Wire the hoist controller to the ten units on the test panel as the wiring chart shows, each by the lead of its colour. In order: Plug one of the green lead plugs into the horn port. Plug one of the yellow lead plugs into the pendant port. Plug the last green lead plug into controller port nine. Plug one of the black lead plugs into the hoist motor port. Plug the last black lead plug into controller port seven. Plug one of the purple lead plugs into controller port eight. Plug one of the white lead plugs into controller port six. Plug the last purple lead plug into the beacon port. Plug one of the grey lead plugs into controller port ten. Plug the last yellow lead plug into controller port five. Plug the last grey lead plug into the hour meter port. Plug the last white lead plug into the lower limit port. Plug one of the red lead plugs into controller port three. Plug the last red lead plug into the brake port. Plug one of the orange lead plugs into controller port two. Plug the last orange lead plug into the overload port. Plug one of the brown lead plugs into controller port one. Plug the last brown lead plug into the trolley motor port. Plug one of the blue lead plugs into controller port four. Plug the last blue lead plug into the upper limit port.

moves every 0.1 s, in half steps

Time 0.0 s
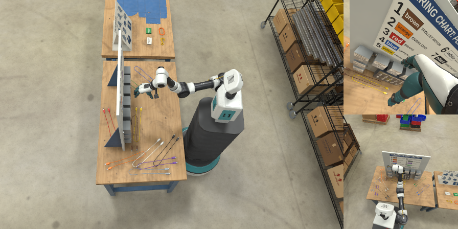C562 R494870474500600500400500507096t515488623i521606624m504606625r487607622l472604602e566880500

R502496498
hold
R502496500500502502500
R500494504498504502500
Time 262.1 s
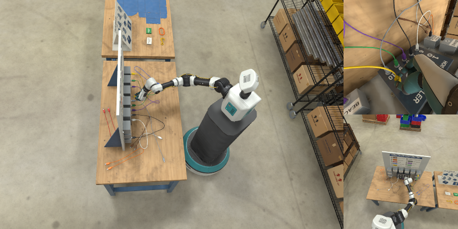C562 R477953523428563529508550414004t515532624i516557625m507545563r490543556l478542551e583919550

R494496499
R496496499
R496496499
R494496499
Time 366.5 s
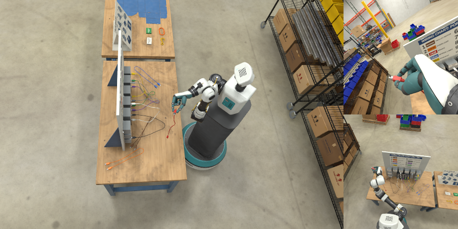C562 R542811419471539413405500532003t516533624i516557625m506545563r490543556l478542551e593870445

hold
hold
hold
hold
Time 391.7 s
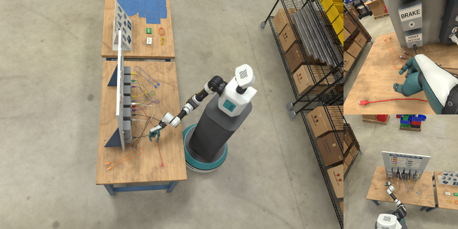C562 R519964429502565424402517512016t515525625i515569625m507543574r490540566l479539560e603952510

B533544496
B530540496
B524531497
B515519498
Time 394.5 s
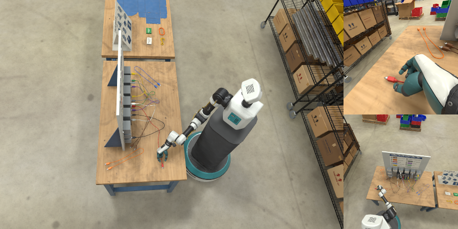C562 R538982394513572432402500481016t515525625i515569625m507543574r490540566l479539560e618955482

R505514480500500502500
R503514478
R503514480
R505512482
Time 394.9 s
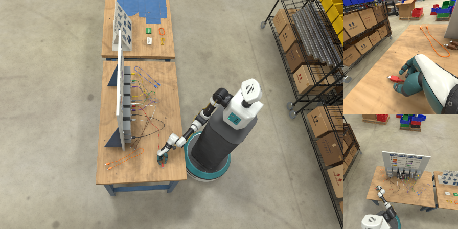C562 R538986389513572432402500481016t515525625i515569625m507543574r490540566l479539560e619954478

R505512486
R503508490
R502502494
hold
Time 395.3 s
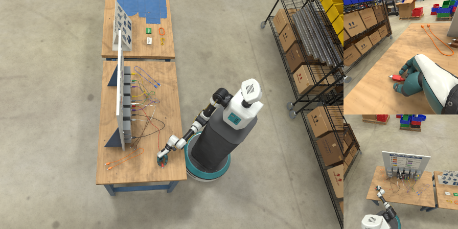C562 R539988387513572432402500481016t515525625i515569625m507543574r490540566l479539560e619954476

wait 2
Rt500507499i500496500
hold
Rt500506500
Rt500503500i500496500
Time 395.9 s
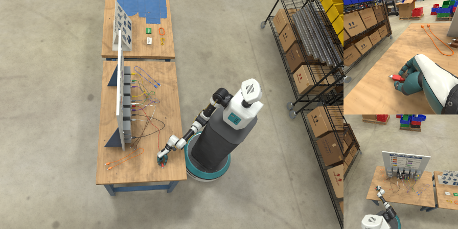C562 R539988387513572432402500481008t515531624i515565625m507543574r490540566l479539560e620954476

Rt500503500
Rt500504500i501496500
Rt500504500i501496500
Rt500502500i500498500
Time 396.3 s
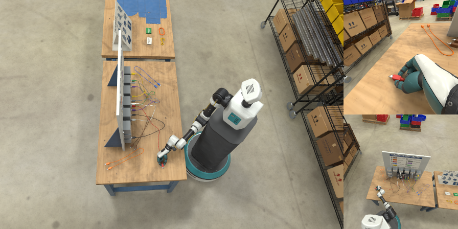C562 R539988387513572432402500481004t515534625i516562626m507543574r490540566l479539560e620954476

Rt500504498i500496498m499500499r500500499l500500499
Rt501510497i501491497m500500497r500500497l500500497
Rt501514495i502487495
Ri502488496m500500497r500500497l501500497
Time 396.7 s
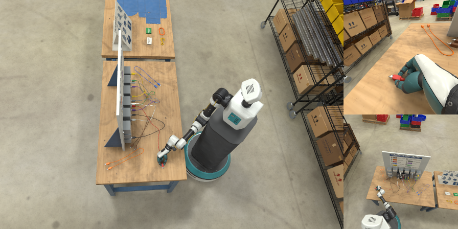C562 R539988387513572432402500481002t515536624i516561625m507543572r490540563l479539557e620954476

Ri502487496m500500497r500500497l501501497
Rm500500497r500500497
Rm500500497r500500497l500500498
Rm500500497r500500497l500500498
hold
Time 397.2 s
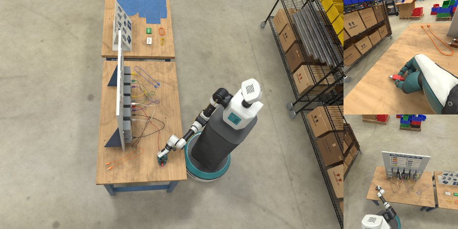C562 R539988387513572432402500481002t515536624i516561625m507544567r491540559l479540554e620954476

R502482500m500500497r500501498l500501498
R500454500
R492430504498504498500
R479414511498514496500m500501498r499501499l500501499
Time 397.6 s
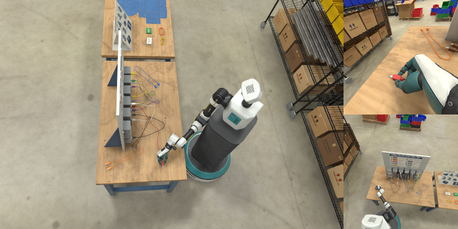C562 R538980387512572431402500483002t515536624i516561625m507544565r491541557l479541552e619954476

R465408522498524492500
R454406532499534490500
R452412541499542490500t502512496r500501499
R453426550499548490500
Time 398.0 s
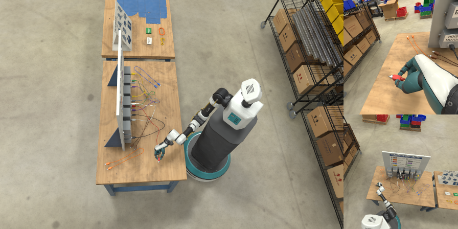C562 R528962394501570429400507506002t515536624i516561625m507545563r490542556l478541551e613952476

R459442554499552490500
R463454556499554490500
R465466556497554490500
R467474556497552490500
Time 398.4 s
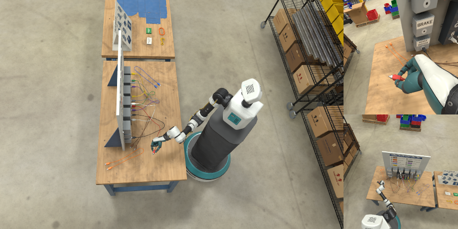C562 R519952406479570431410514542002t515536624i516561625m507545563r490542556l478541551e608951474

R471482557498552492500
R475484559498552494500
R477486559498554494500
R477486559496554494500
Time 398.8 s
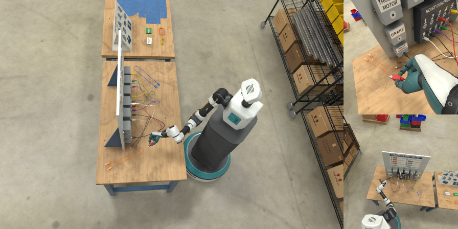C562 R512949418459570441433520571002t515536624i516561625m507545563r490542556l478541551e604949473

R479488557496554496500
R481490557496552498500
R483488559498554498500
R485488559498554498500
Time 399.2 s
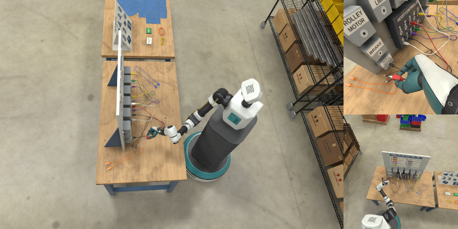C562 R507947432441570459465524591002t515536624i516561625m507545563r490542556l478541551e600946471

R477490549498548500500
R462496536498538500500
R447502521498524500500
R440506505
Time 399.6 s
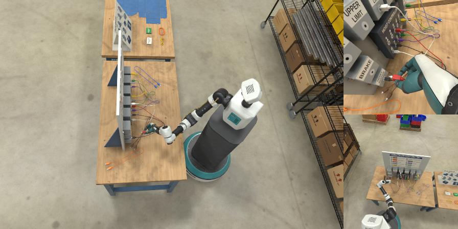C562 R500947440432569475491526596002t515536624i516561625m507545563r490542556l478541551e592941469

R440506495
R444504493
R458500496
R482496499500500500500
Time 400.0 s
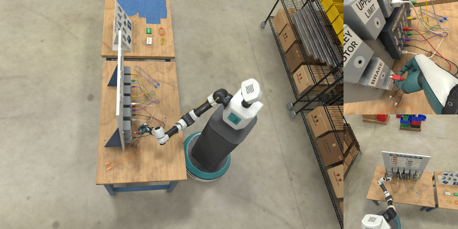C562 R487949439432569476493526596002t515536624i516561625m507545563r490542556l478541551e585935466

hold
R504496500
hold
R500498498
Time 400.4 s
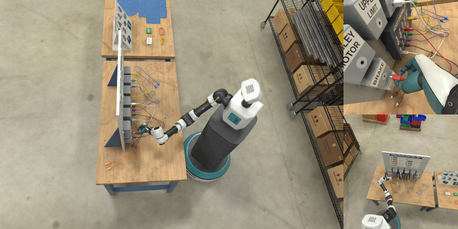C562 R486949439432569476493526596002t515536624i516561625m507545563r490542556l478541551e585935465

R496496496500502498500
R494496496500502496500
R492494496502502494500
R492496498
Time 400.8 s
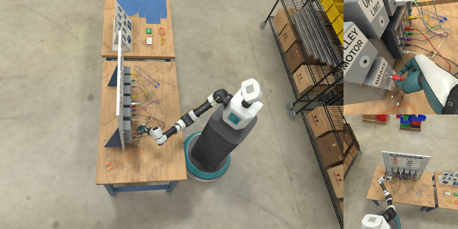C562 R484949439433571477494526596002t515536624i516561625m507545563r490542556l478541551e583932463

R494496498
R496496500
R496494500
R494494500
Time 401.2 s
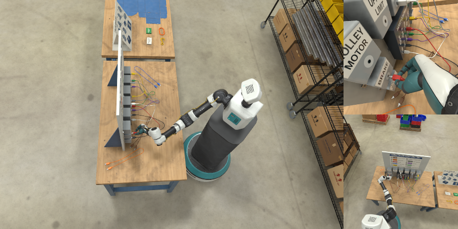C562 R482949438434572478495525597002t515536624i516561625m507545563r490542556l478541551e582931462

R494496500
R494496498
hold
hold
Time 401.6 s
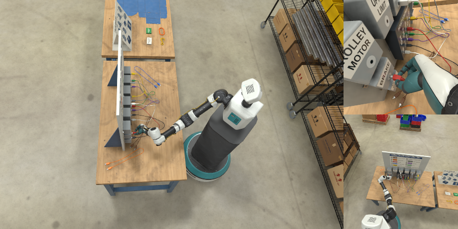C562 R481949438434572478495525597002t515536624i516561625m507545563r490542556l478541551e581930461

R500496500
hold
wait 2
Rt503516495i503483494
Rt504526489i505473488m500500501r500500501l500500501
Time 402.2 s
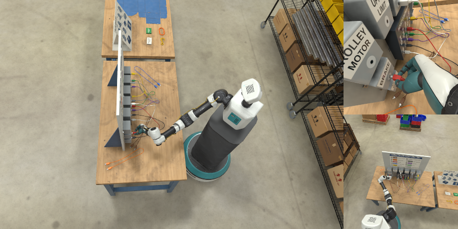C562 R481949438434572478495525597002t515536624i516561625m507545563r490542556l478541551e581930461

R496496500t505532484i507468483r500501500
R490496497t505533484i507467483m499500500
R488494495m500500499l500500499
R486494493t506532484
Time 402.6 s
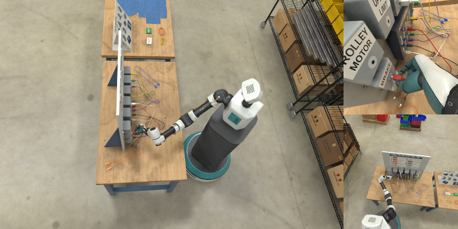C562 R481949438434572478496525597000t514537624i516560625m506545563r490543556l478542552e581929461

R484496491
R480496491
R482498491
R485494489
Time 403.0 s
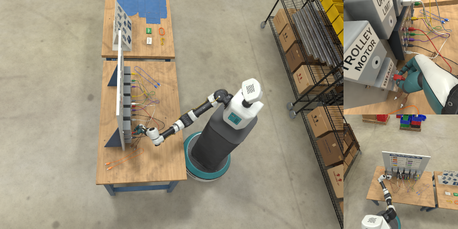C562 R479949438434573479496525597000t513538623i515561625m507545563r490543556l478541551e580927459

hold
R486496491
R492496494
R500498498
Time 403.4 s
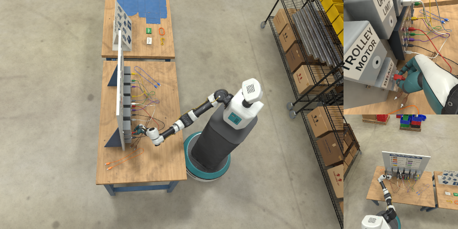C562 R479949438434572479496525597000t513538623i515562625m507545563r490543556l478541551e580927459

R506498500
R510498503t506532484
R510496501
R508496500
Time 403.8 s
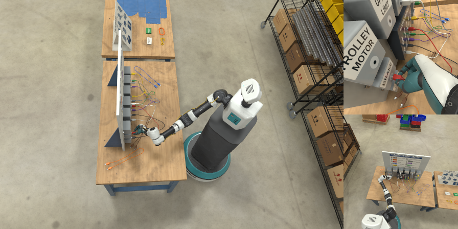C562 R480949438434572478495525597000t515538623i515561625m507545563r490543556l478541551e581929461

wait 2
Rt501517493i503482493
Rt499500500i500500501
Rt500498500i500502500
Rt500496500i500504500
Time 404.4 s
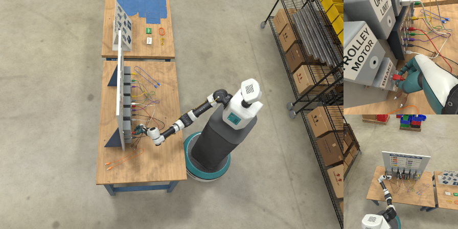C562 R480949438434572478495525597004t515535624i515563626m507545563r490543556l478541551e581929461

Rt500490500i500508499m500500502r500499502l500499501
Rt500490500m500497504r500500504l501497503
Rt500493500i499502500m500498508r500499504l501498505
Rm500499507
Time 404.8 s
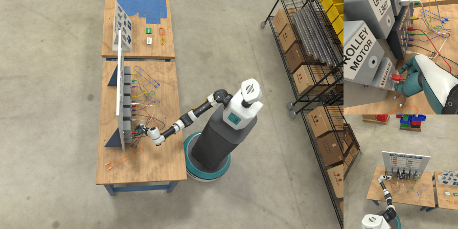C562 R480949438434572478495525597016t515526624i515570625m507542567r490543560l478539554e581929461

Ri500498500m499501506r500497504
Rm499500502r500498504l500500502
Rm500500502r500499505
Rm500501502r500500502l501500502
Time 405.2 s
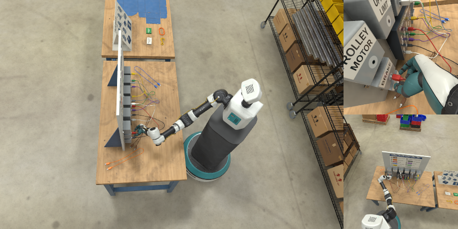C562 R480949438434572478495525597016t515525624i515568625m506542572r490540564l478539557e581929461

Rr500500502
R514490503t501510500i501489500l500500502
R534476508l500500502
R551468511t500510500i500492500
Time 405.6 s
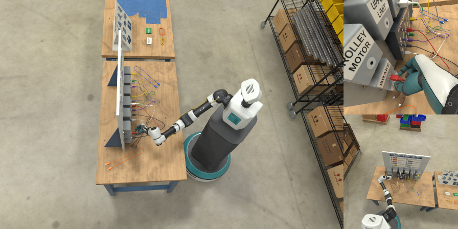C562 R483947439434572478495525597005t515532624i516561626m506543574r490540566l479539559e582931463

R559468511t500502500i500496499r500500499
R566474510t501512496i502486495m500500498r500500498l500500498
R570476508t500502500i500499500m500500501r500501500l501500500
R556474497504488496500t500506498i501494498m500500499r500500499l500500499
